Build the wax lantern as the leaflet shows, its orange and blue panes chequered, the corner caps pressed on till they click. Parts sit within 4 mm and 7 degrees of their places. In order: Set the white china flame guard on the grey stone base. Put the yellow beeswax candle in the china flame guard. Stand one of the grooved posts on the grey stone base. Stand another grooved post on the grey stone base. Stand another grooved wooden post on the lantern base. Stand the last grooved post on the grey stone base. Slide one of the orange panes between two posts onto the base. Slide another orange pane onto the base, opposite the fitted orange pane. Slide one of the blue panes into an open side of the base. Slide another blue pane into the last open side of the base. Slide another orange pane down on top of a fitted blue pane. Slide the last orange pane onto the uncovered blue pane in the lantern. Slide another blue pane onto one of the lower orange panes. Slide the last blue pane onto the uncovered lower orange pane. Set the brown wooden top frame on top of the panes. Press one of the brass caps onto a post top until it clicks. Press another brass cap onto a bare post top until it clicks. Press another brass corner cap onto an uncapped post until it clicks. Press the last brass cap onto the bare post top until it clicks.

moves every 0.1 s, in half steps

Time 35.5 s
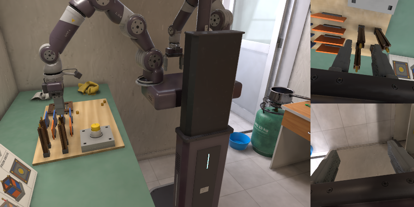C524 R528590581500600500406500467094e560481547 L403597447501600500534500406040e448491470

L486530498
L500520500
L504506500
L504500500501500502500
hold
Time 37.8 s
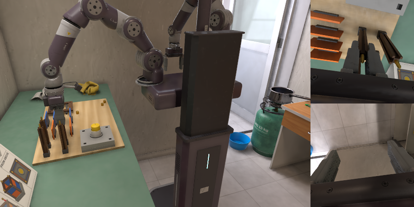C524 R528590581500600500406500467094e560481547 L402609447500600500535500406017e442499467

hold
hold
L501498502
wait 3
L503484501
L503470501
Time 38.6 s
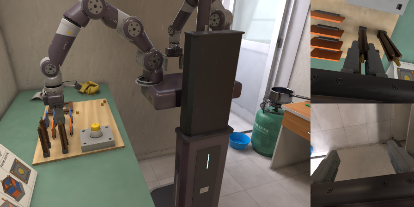C524 R527589581500600500406500467094e560481547 L402607447500600500535500406017e442498467

L509450505
L521436512
L549442527500500500500
L577458542
L592476551
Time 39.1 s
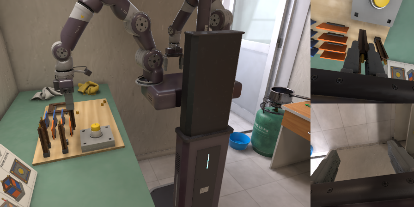C524 R528590581500600500406500467094e560481547 L414594454499600500535500406017e454487474

L595488552
L593494552
Re500502500 L593498552e552470528
L586510549e541482524
L573524540e527494514
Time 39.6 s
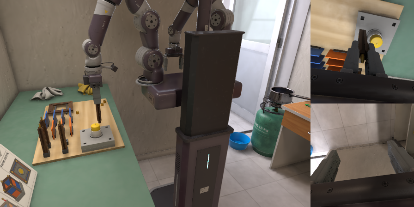C524 R528590581500600500406500467094e560481547 L436594467499600500535500406017e470478482

Re497496504 L548528525e508508507
L521524512e493510499
L506514504e491506495
L503504501e495502498
hold
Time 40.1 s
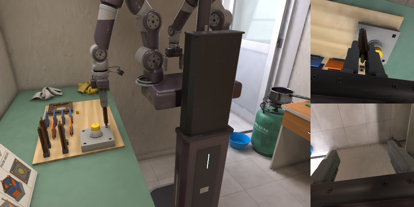C524 R527589581500600500406500467094e560480547 L442600471500600500535500406017e470480483

hold
L503506501500502500500
L503514501
L502518499
L502520499e488514495
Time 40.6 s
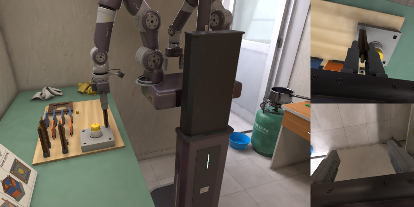C524 R528590581500600500406500467094e560480547 L442603470500600500534500406017e467481481

L503520501e488516495
L503514501
L503506501
L503502501
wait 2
L503502501500500500513
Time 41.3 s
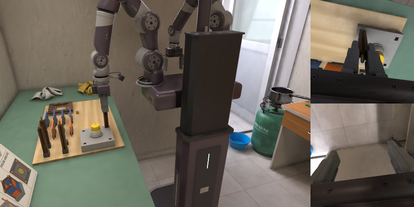C524 R528590581500600500406500467094e561481547 L443606471500600500534500406017e465484480

hold
hold
hold
L503494501
L503482501
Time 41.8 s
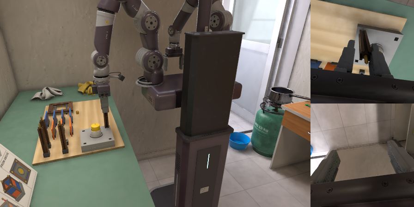C524 R528590581500600500406500467094e561481547 L443606471500600500534500406030e465484481

L500458500
L500432500
L488428484500500500503
L464440458
L440460438
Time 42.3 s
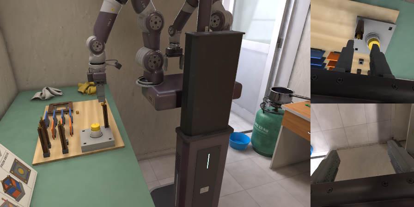C524 R528590581500600500406500467094e561481547 L439590466500600500534500406033e476478485

L428484426
L426500423500500500504
L426504423
L426506423
L428510422
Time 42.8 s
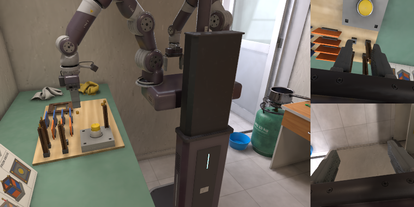C524 R527589581500600500406500467094e561481547 L419589446500600501534501406037e461485472

L437524431498498501503
L449544447
L467550465
L486540485
L499524498
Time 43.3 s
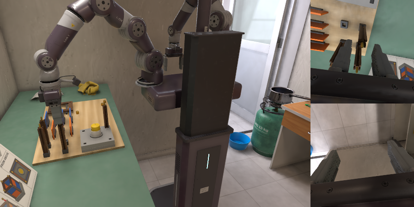C524 R527589580500600500406500467094e561481547 L407599433501600501535500406040e449496462

hold
hold
hold
hold
hold
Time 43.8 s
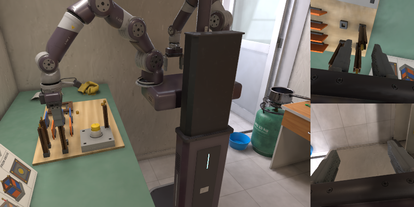C524 R528589581500600500406500467094e561481547 L407601433500600500535500406040e448496462

L503506501
L503516501
L503526501
L501534502
L500530500
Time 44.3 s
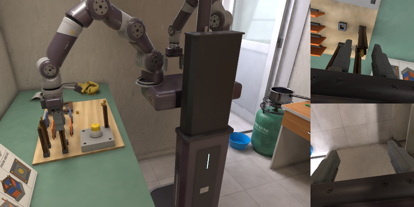C524 R528589581500600500406500467094e561481547 L407606433500600500535500406040e446499460

L502518499
L503508501
hold
hold
L503498501500500500471
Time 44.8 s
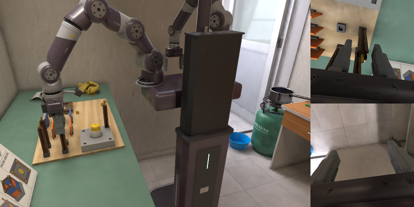C524 R528589581500600500406500467094e561481547 L407609433500600500535500406040e445501460

hold
hold
hold
hold
L501498502500500500493
hold
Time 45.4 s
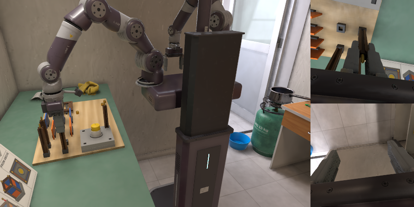C524 R528589581500600500406500467094e561481547 L407609433501600500535500406017e445501460

hold
L502486499
L503470501
L511450504
L523436506
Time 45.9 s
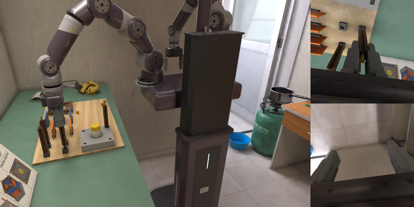C524 R527589581500600500406500467094e561481547 L408601433500600500535500406017e448497461

L552442515
L583460524500500500500
L598476527
L604486529
L604494529
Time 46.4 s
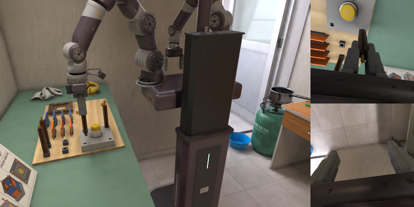C524 R528590581500600500406500467094e561481547 L429594439499600500535500406017e465485469

L601500528
L593510526
L580522523
L552528515
L523526506
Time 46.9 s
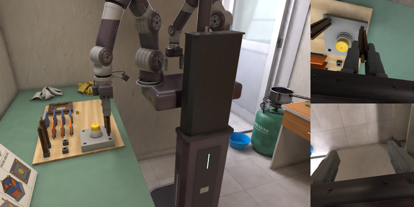C524 R528590581500600500406500467094e561481547 L451599446500600500535500406017e475481473

L508516503500502500500
hold
L501498502500500500500
L501498502
hold
L502500499
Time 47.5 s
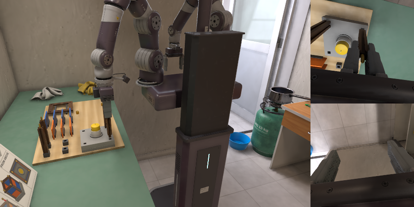C524 R528590581500600500406500467094e561481547 L451600446500600500534500406017e474482471

L502506499
L504512498
L504518498
L503520501
L501520502
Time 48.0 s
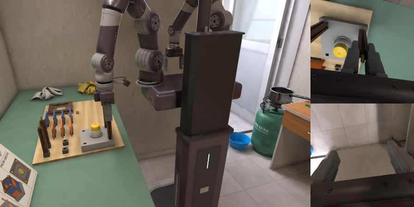C524 R528589581500600500406500467094e561481547 L451604446500600500534500406017e471484468

L501516502
hold
hold
L503502501500500500513
hold
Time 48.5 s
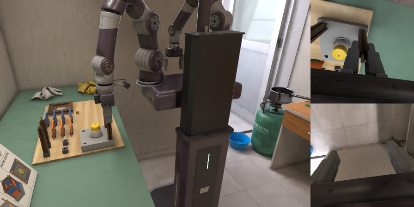C524 R528590581500600500406500467094e561481547 L451606446500600500534500406023e470485467

hold
hold
L500496500
L500486500
L503474501
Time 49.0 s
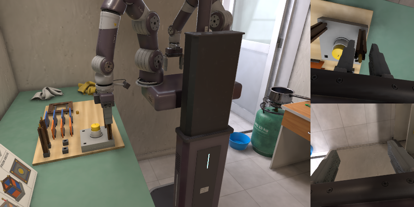C524 R528589581500600500406500467094e561481547 L451605446500600500534500406030e470485468

L503452501
L497434499
L475432499
L448442499500500500503
L422464496
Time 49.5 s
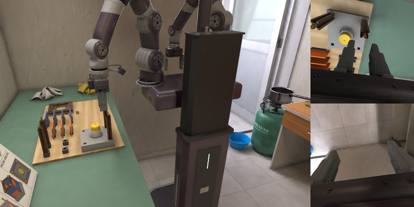C524 R528590581500600500406500467094e561481547 L446590445500600499534500406033e476479476

L406484495
L402496495
L402502495501500502503
L402504495501500502500
L402502495
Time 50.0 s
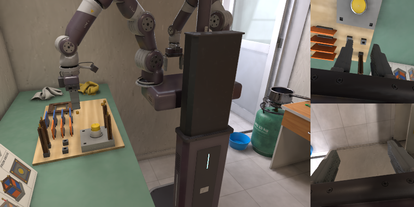C524 R527589581500600500406500467094e561481547 L419589443500600500534500406036e461485472

L403502497
L403504497501500502504
L404510496
L407518497499500503500
L427536496
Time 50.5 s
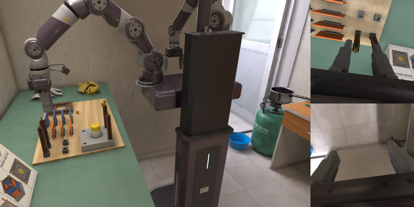C524 R528589581500600500406500467094e561481547 L392591442501600500535500406040e444496468

L452548497
L476542501
L494530501
L503514501
L503504501
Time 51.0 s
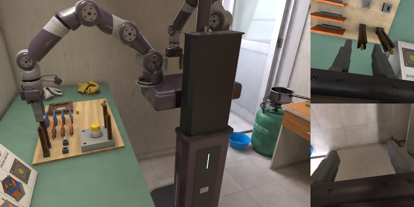C524 R528589581500600500406500467094e561481547 L385600441500600500535500406040e437504466

hold
hold
hold
hold
L503506501
L503514501
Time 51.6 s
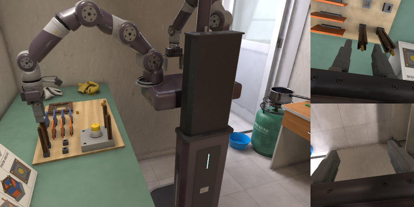C524 R528590581500600500406500467094e561481547 L385602441500600500534500406040e437505466

L503526501
L500534500
L500528500
L503518501
L503508501
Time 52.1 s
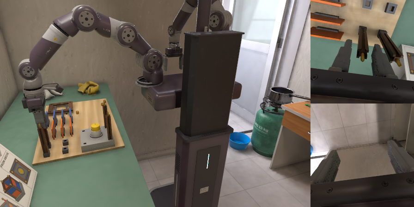C524 R527589581500600500406500467094e561481547 L385609441500600500534500406040e434509465

hold
hold
L503498501500500500471
hold
hold
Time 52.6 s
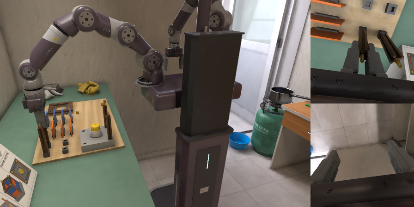C524 R528590581500600500406500467094e561481547 L385609441500600500534500406017e434509465

hold
hold
L502498499500500500493
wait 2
L503486501
L503474501
L505456502
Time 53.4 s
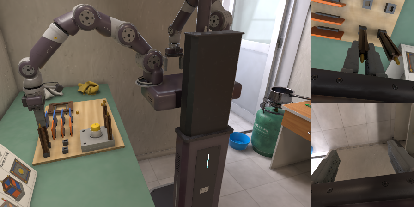C524 R527589581500600500406500467094e561481547 L385607441500600500535500406017e435507465

L512444507
L535444521
L558454536
L574468546
L582482549
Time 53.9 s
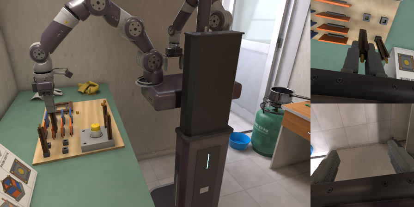C524 R528590581500600500406500467094e561481547 L396594448499600500535500406017e446494471

L583492551
L580500550
L572514542
L559524533
L535526521e496496502
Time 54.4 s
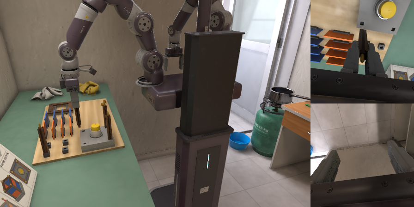C524 R528590581500600500406500467094e561481547 L416596461499600500535500406017e457486478

L516522510
L506514504
hold
hold
hold
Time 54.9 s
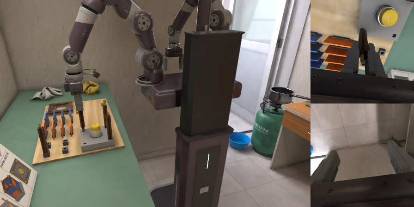C524 R527590581500600500406500467094e560480547 L418600462500600500535500406017e455487477

L502504499
L500514500
L500520500
L503520501
L503518501
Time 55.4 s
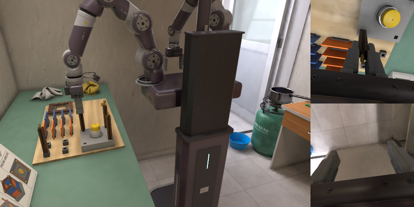C524 R527590581500600500406500467094e560480547 L418604462500600500535500406017e453489476

L503514501
hold
L503502501
hold
hold
L503502501500500500513
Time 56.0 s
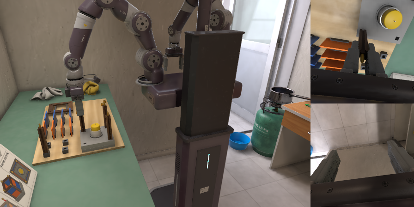C524 R528590581500600500406500467094e560480547 L418606462500600500535500406017e451490476

hold
hold
hold
L503496501
L503484501
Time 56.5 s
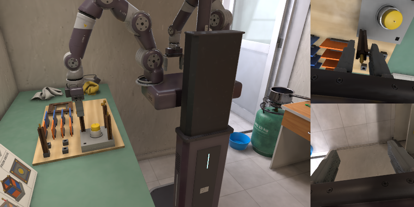C524 R528590581500600500406500467094e560480547 L418606462500600500535500406030e452490476

L502462499
L502440499
L495432489500500500503
L476436469
L458452447500500500503
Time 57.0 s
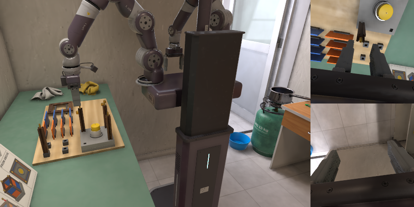C524 R528590581500600500406500467094e560480547 L415591459499600500534500406033e459484478

L446476431
L440494423
L440502423
L442508424498500501505
L443514425
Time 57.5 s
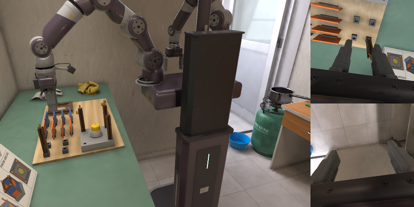C524 R527589581500600500406500467094e560480547 L401589440500600501534501406040e448493467

L450528435
L464546453
L479548470
L492538488
L500522500
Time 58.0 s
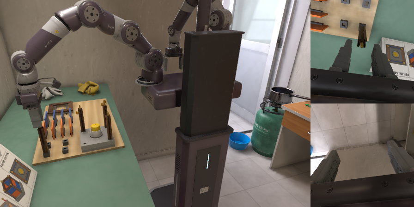C524 R527589580500600500406500467094e560480547 L390599427500600500534500406040e439505458

hold
L503500501500500500500
hold
hold
hold
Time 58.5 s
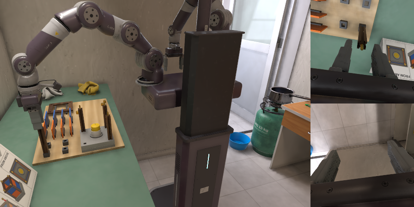C524 R528589581500600500406500467094e560480547 L391601427500600500534500406040e439506458

L503506501
L503514501
L501526502
L501534502
L501528502
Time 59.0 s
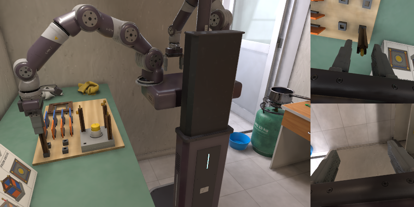C524 R528589581500600500406500467094e560480547 L390606427500600500534500406040e437509457

L503518501
L503508501
hold
hold
L503498501500500500472
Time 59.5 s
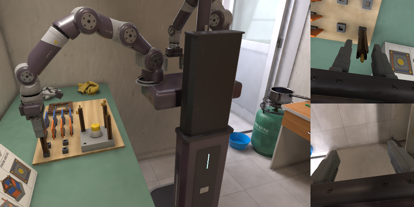C524 R528589581500600500406500467094e560480547 L390609427500600500534500406040e437510457

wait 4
L501498502500500500493
hold
hold
hold
L503488501
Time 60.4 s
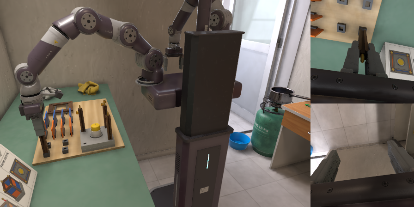C524 R528589581500600500406500467094e560480547 L390609427500600500534500406017e437510457

L503474501
L504456500
L513444503
L538444510
L564452517
